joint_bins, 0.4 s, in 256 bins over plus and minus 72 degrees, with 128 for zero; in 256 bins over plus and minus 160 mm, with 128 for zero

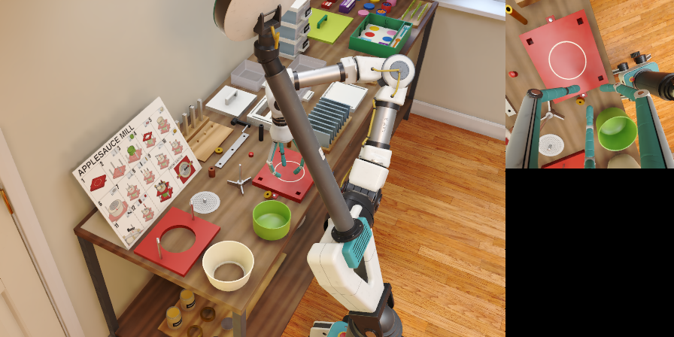R joints 30 135 19 121 -41 88 87, 425 -247 894, -10 -4 -99, -60 80 3, 47, tips 0 -29 199, 26 15 200, -26 15 200. Torso joints 51. Base. Camera -55 955 2119, 33 -65 -69, -89 -45 0

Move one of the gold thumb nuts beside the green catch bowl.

105 129 142 125 123 123 116 31 128 136 125 119 123 125 137 123 125 128 128 128 128
